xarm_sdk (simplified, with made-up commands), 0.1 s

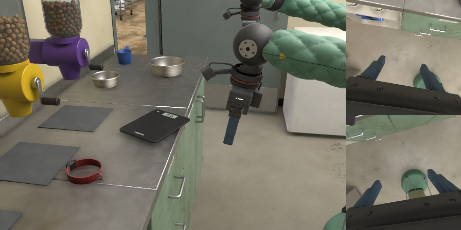R 690 65 232, 0 0 -100, 0 -100 0, 110. L 722 637 190, 17 -4 -98, -9 -100 2, 83. Camera 713 1371 564, 18 -89 -42, -98 -19 -2
right.set_servo_cartesian([689.9, 65.5, 231.5, 179.8, 0.1, 0.0])
right.set_gripper_position(850)
left.set_servo_cartesian([722.4, 637.0, 189.9, 178.7, -10.0, -4.9])
left.set_gripper_position(641)

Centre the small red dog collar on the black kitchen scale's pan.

right.set_servo_cartesian([690.3, 65.8, 232.4, 179.9, 0.0, 0.0])
left.set_servo_cartesian([775.0, 628.4, 178.4, 178.6, -15.0, -6.9])
left.set_gripper_position(595)
